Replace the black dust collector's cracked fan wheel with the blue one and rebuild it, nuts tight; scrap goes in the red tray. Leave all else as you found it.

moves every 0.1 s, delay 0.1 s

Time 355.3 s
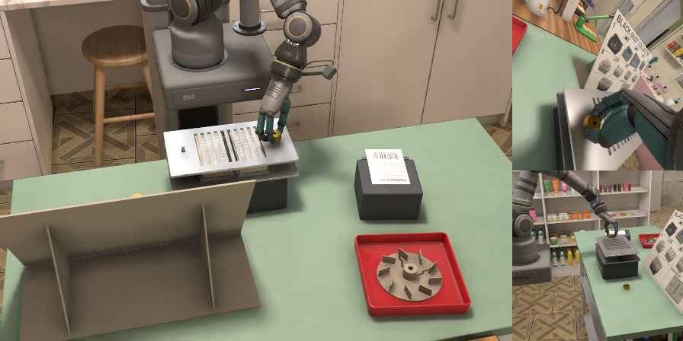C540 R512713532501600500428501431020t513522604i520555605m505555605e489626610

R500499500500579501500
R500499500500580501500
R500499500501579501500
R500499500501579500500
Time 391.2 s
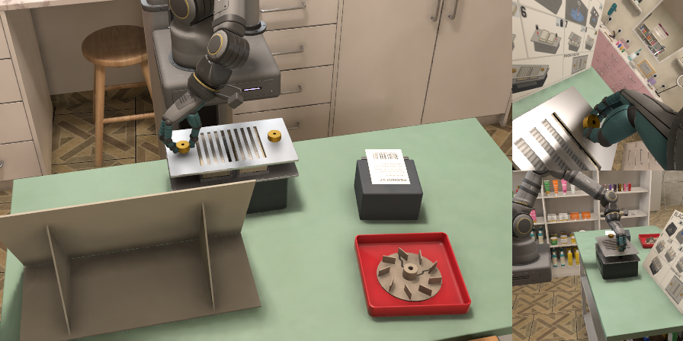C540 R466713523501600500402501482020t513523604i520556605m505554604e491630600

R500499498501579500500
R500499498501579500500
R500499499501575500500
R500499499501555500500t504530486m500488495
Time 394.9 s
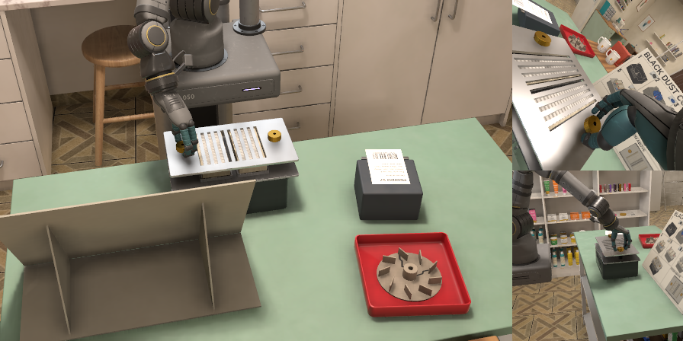C540 R467713523499600501555501417036t512515604i520563606m506563605e460623607

R498500500500421499500
R498501500501421500500
R497501501501421500500
R497501501501421501500
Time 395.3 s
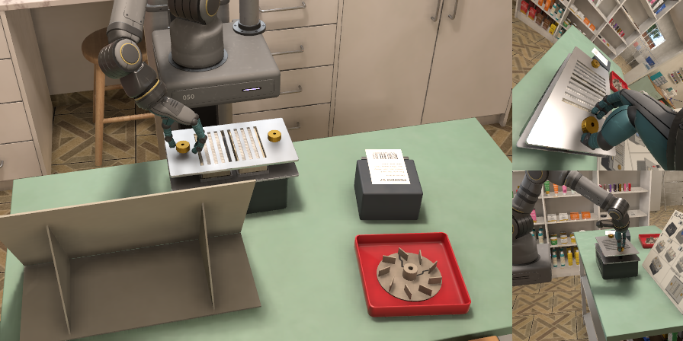C540 R467713522500600499599500486036t512515604i520563606m506563605e451632593

R498501501501421501500
R498502500501421501500
R499501500501432501500
R499501500501455501500
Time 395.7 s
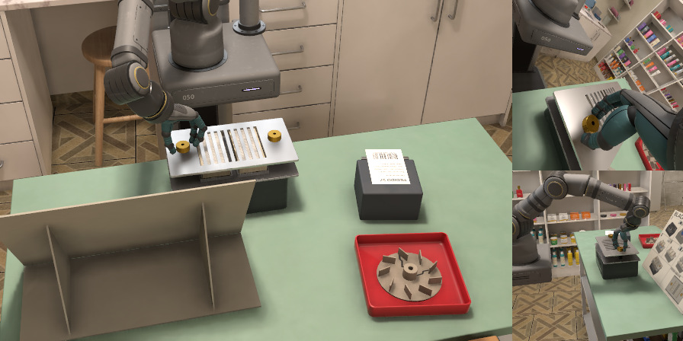C540 R466713523501600499575500566036t512515604i520563606m506563605e451646579

R500500500
hold
R500500500500497501500
hold
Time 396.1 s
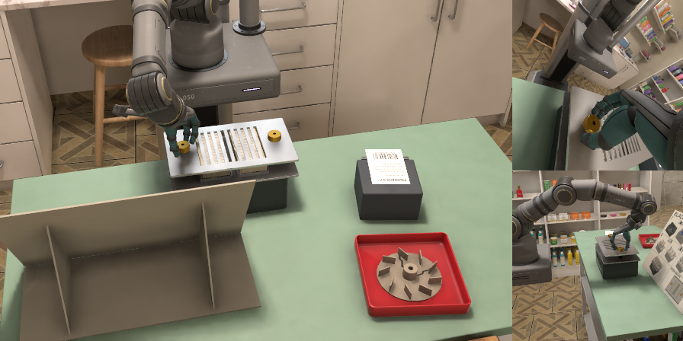C540 R466713523501600500544500590036t512515604i520563606m506563605e455651574

hold
Rt500502500i500497500m500498500
R500500499500502500500t500508500i500494500m500492500
R500500499500503500500t500511500m500490500
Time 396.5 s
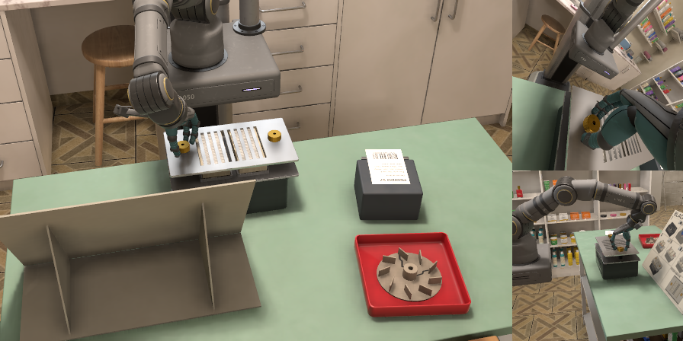C540 R466713523500600500543500590034t513516604i520562606m506562605e455651574

R499500500500505500500t500504500i500494500m500495500
R499499500500512500500t500499500i500498500m500499500
R499499500500522500500t501511497i499493498m500494497
R500500500500540500500t503523492i498488496m499489495
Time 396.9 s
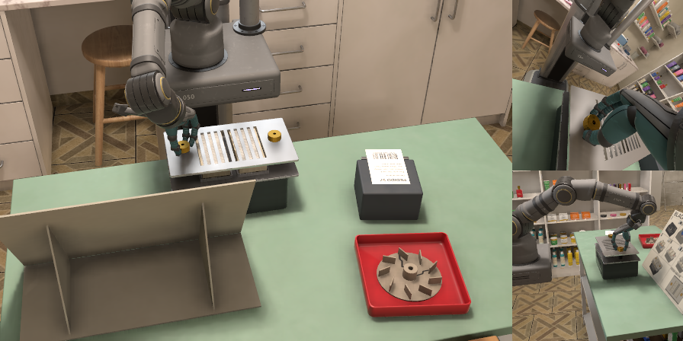C540 R466713523500600500550500586025t512520605i520557606m506557606e454650575

R500500500500558500500t504528489i498486495m499486494
R500499500500571500500t503523491i499488496m499489495
R500499500500577500500t504526490i498487496m500488495
R500499500500579499500t504529488i498485495m500487494
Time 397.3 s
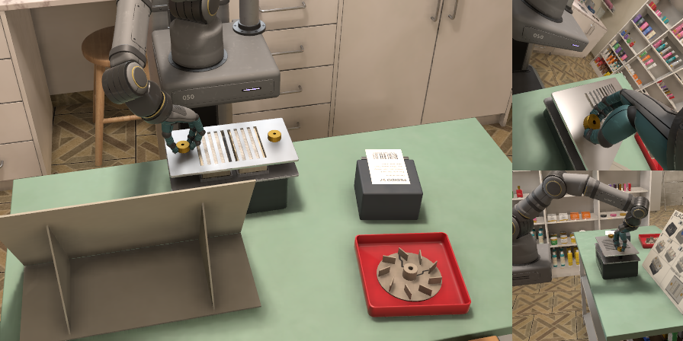C540 R466713523499600500591501542020t512522604i520556605m505555604e450643581

R500499500500580499500
R500499500500580499500i498486495
R500499500500580499500
R500499501500579500500
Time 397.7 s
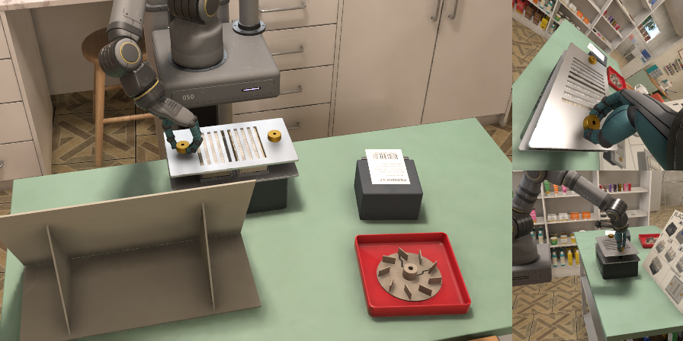C540 R466713523500600500590500457020t512522604i520555605m506555604e451630596

R500499501500577500500
R500499501499564500500
R501499500499549500500
R501499500499538500500
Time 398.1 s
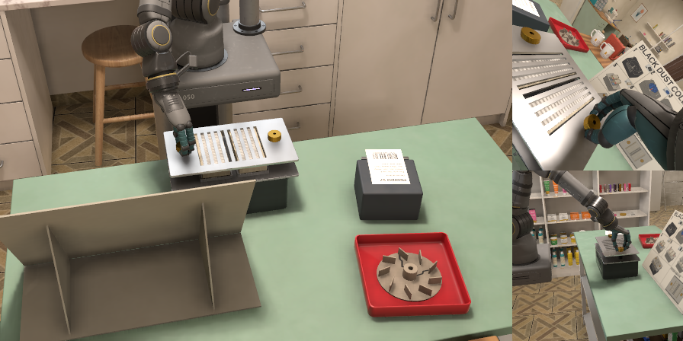C540 R466713523500600501532501405020t511523604i520555605m506556604e461622609

R501499500499532500500
R502499500499530500500
R502499499499530500500t507528488e523500503
R502499499500531501500
